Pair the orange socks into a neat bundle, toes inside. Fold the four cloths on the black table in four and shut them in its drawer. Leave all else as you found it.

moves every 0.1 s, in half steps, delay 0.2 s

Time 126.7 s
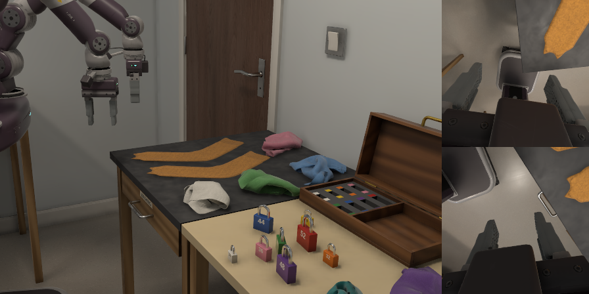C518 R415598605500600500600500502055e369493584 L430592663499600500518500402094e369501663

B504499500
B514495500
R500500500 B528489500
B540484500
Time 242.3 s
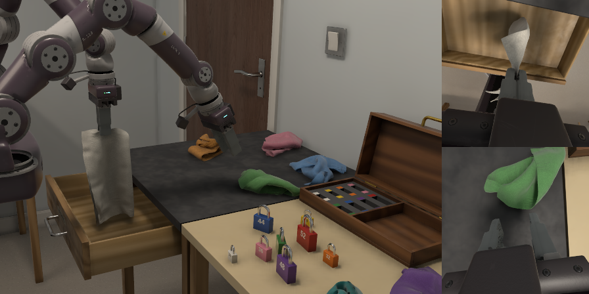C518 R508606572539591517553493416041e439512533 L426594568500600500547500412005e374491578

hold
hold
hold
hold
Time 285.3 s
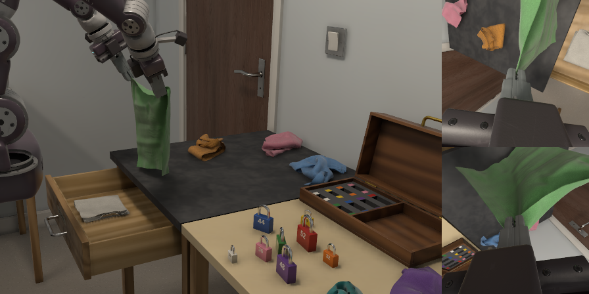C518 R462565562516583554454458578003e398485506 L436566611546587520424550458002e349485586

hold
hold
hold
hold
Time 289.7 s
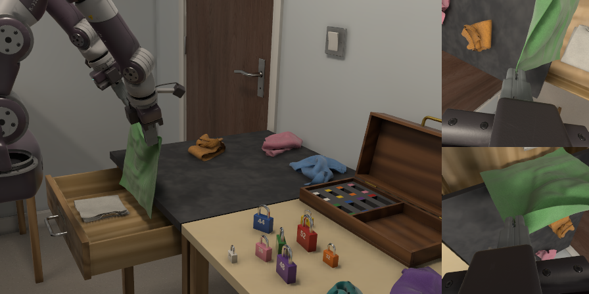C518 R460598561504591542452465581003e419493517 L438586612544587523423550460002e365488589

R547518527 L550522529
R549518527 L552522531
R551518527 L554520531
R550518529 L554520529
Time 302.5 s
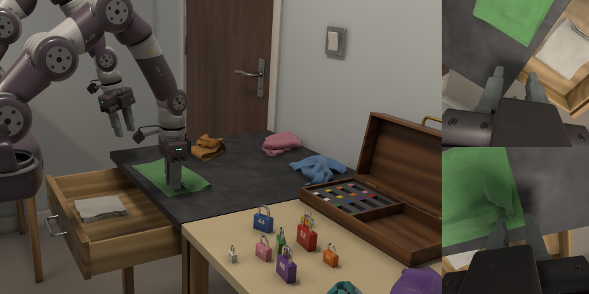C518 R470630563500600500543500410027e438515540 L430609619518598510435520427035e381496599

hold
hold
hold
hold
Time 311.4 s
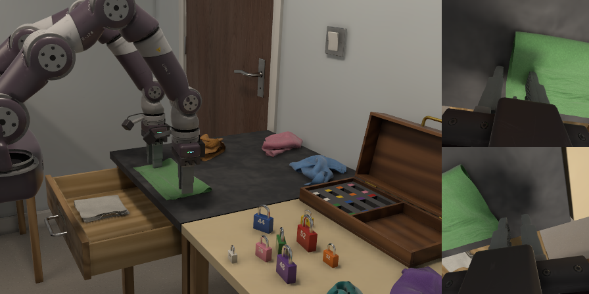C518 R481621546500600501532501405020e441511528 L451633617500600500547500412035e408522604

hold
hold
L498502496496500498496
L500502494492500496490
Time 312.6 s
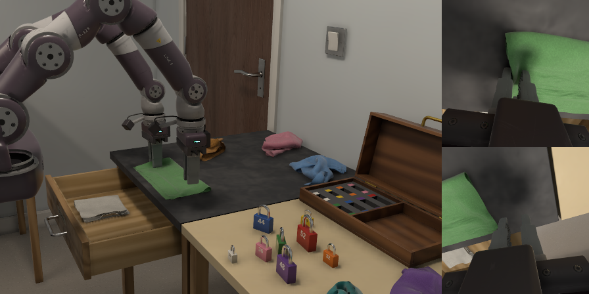C518 R483617545500600500534500406020e440508525 L453634615503600494547493412010e408522605

L500500492498502498495
L500500492
L500500494500500500500
hold
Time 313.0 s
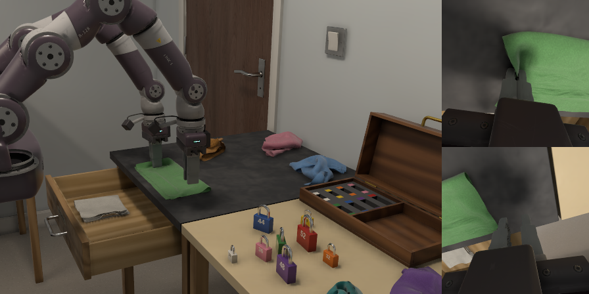C518 R483617545500600500534500406020e440508525 L453634613505600492546491412004e408522605

L498500498500500500490
L498500500
hold
L498498498
L500478496
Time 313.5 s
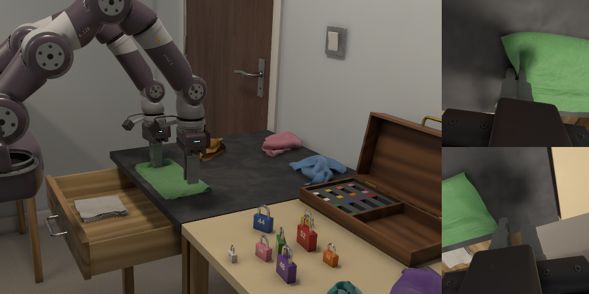C518 R483617545500600500534500406020e440508525 L453634613504600492546491412004e408522604

L502456492498500500500
L501446490
L501446490
L503446490
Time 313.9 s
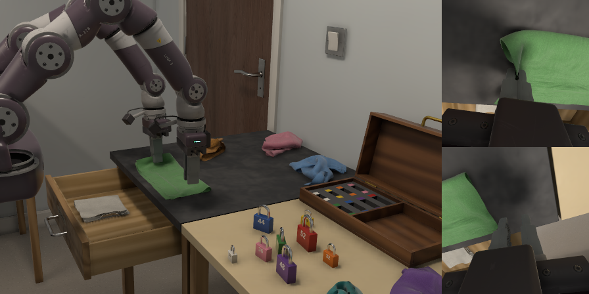C518 R483617545500600500534500406020e440508525 L454628612504600491547490412003e407519603

L503450490498500500500
L500470494
hold
L500498500
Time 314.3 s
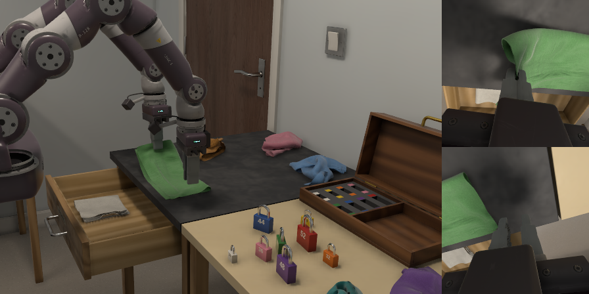C518 R483617545500600500534500406020e440508525 L455617610505599491547490412003e402513601

hold
L498498500
L498492498500500498500
L501464486498500494500
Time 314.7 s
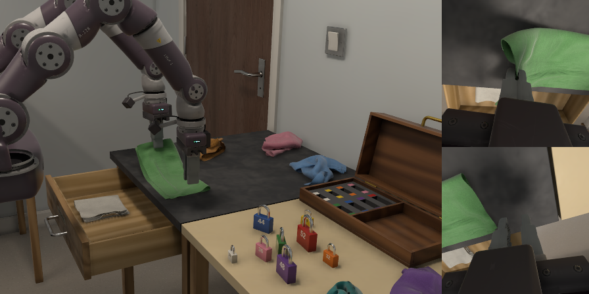C518 R483617545500600500534500406020e440508525 L455617610504599490547490412003e402512601

L503432474497500490500
L504420468497500488500
L504422468497502488500
L504426470495502488500
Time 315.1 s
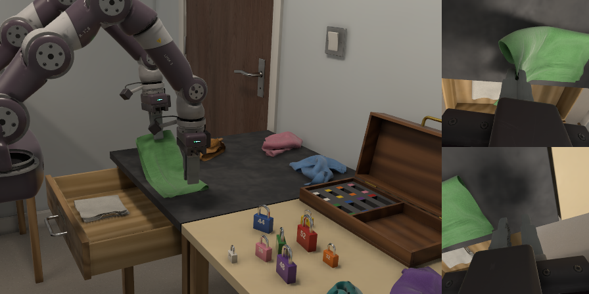C518 R483617545500600500534500406020e440508525 L456607606510599489546486412003e398507599

L504428470495500488500
L496430470497500490500
L486428469498502492500
L476430467498502492500
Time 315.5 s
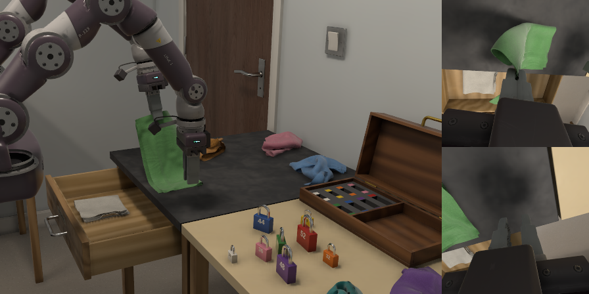C518 R483617545500600500534500406020e440508525 L456589599520597487544479413003e386497594

L466432466498500492500
L460446466498500492500
L458464466498502494500
L454484463500500500500
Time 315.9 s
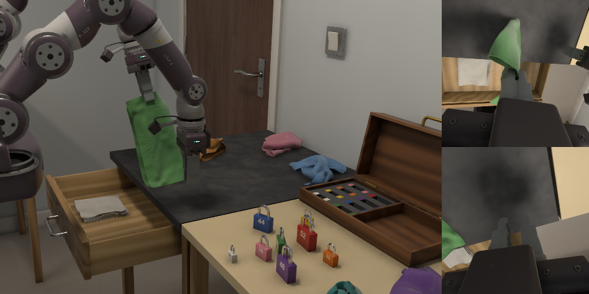C518 R483617545500600500534500406020e440508525 L451576592526596486542476413003e376491590

L450502463500500508500
L446512461497500512500
L444516461497500514500
L448518465497500512500
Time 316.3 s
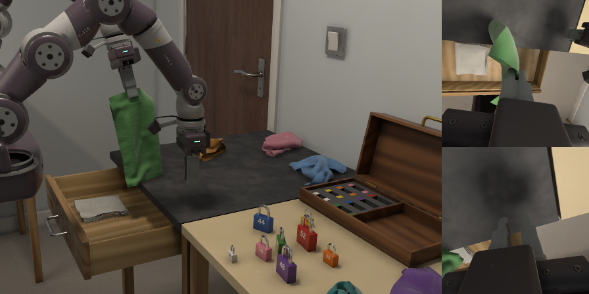C518 R483617545500600500534500406020e440508525 L439574583523596486543477413003e364487586

L454520471499500512500
L461524478505500514500
L471530482509500515500
L475538485511500515500
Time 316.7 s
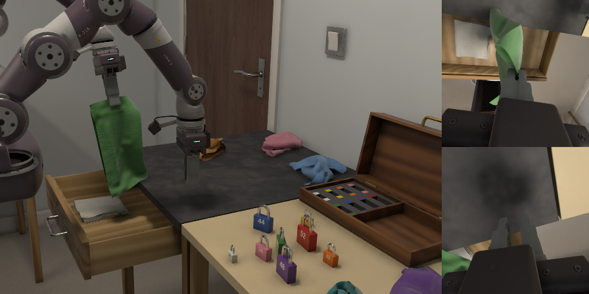C518 R483617545500600500534500406020e440508525 L430579577514598487545482412003e361487585

L477544487513498515500
L482550491513498513500
L486550495511500513500
L490530497508500508500
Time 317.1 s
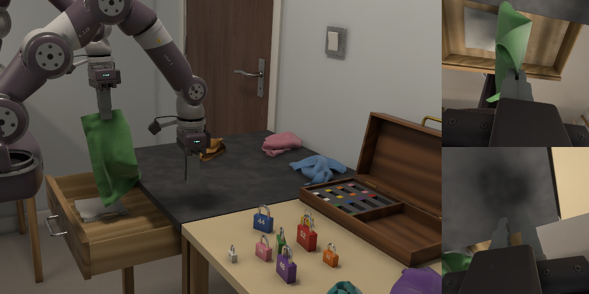C518 R483617545500600500534500406020e440508526 L425587574505600495547494412003e366488583

L496508500
hold
hold
hold
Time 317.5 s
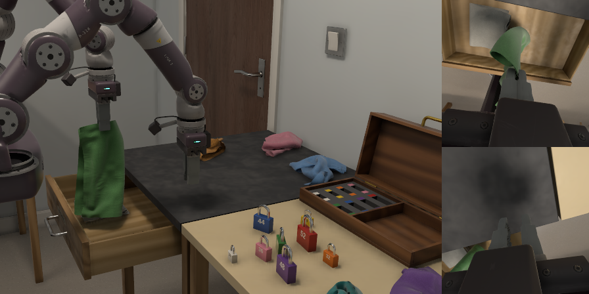C518 R483617545500600500534500406020e440508526 L424593574500600500547500412003e371490581

hold
hold
hold
hold
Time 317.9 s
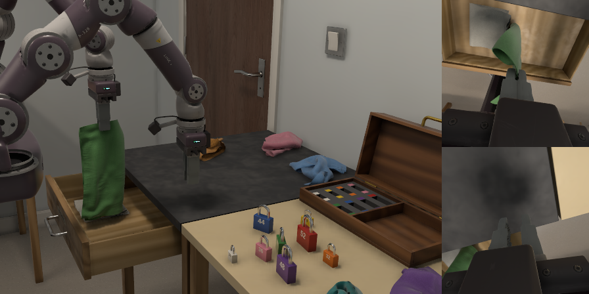C518 R483617545500600500534500406020e440508525 L424593574500600500547500412003e372490581

hold
hold
hold
hold
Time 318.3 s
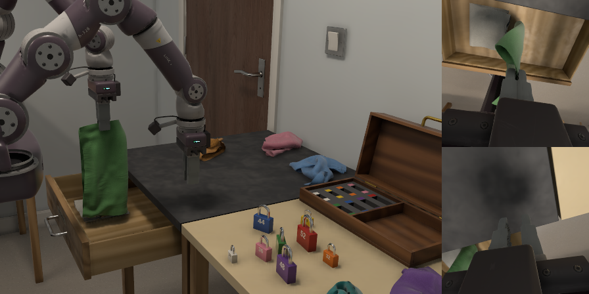C518 R483617545500600500534500406020e440508525 L424593574500600500547500412003e371490581

hold
hold
hold
hold
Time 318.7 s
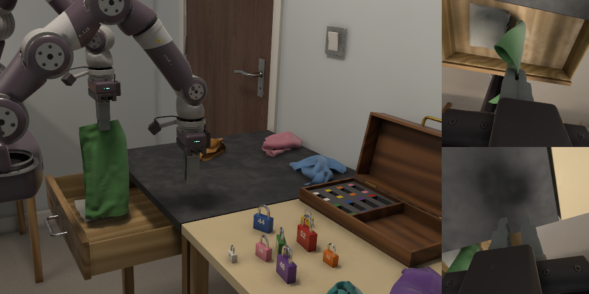C518 R483617545500600500534500406020e440508525 L424593574500600500547500412003e371490581

hold
hold
hold
hold
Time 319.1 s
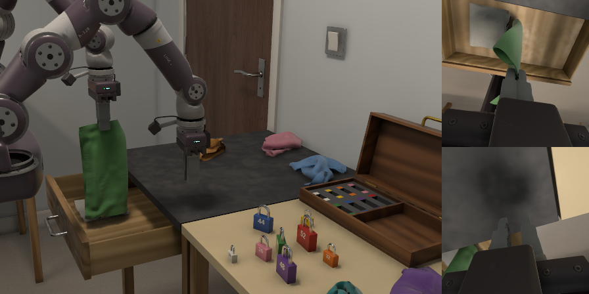C518 R483617545500600500534500406020e440508525 L424593574500600500547500412003e371490581

hold
hold
hold
hold
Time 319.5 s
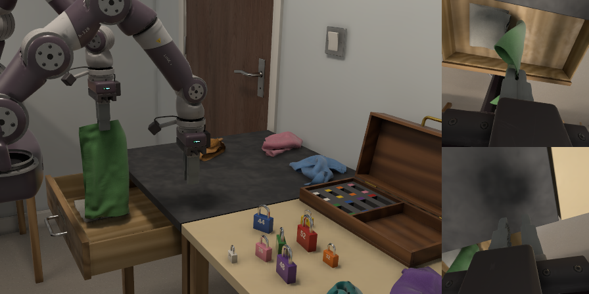C518 R483617545500600500534500406020e440508525 L424593574500600500547500412003e371490581

hold
hold
hold
hold
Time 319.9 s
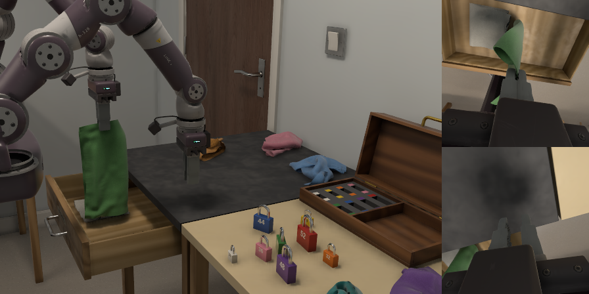C518 R483617545500600500534500406020e440508525 L424593574500600500547500412003e371490581

hold
hold
hold
hold
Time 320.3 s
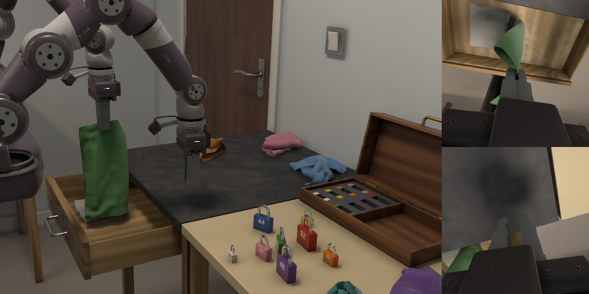C518 R483617545500600500534500406020e440508525 L424593574500600500547500412003e371490581

L494512506
L489526513
L487534521
L484536527
L480538531
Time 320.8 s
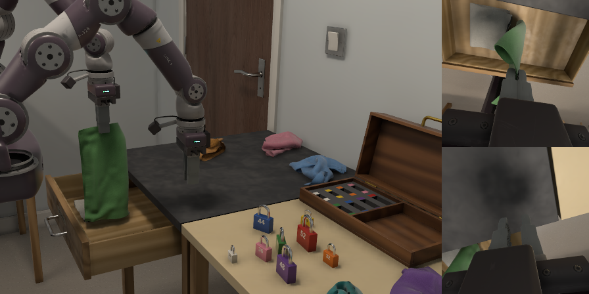C518 R483617545500600500534500406020e440508525 L423596575500600500547500412003e373491581

L478540537
L473542545504500500500
L471546552508500502500
L467548560510500505500
